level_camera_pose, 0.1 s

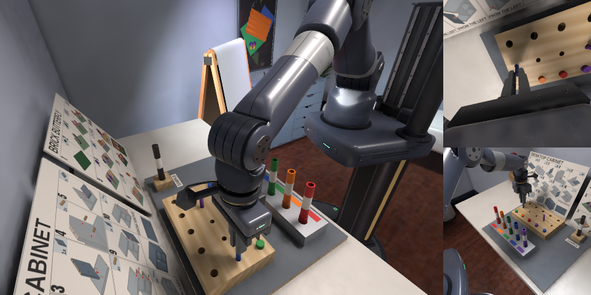R 20 375 266, 0 100 0, -51 0 86, 9. Base. Camera 471, -2 52 85, 100 3 0
R505594316500600500449500586009 B500500500

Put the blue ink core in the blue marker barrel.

R505593316500600500449500586000
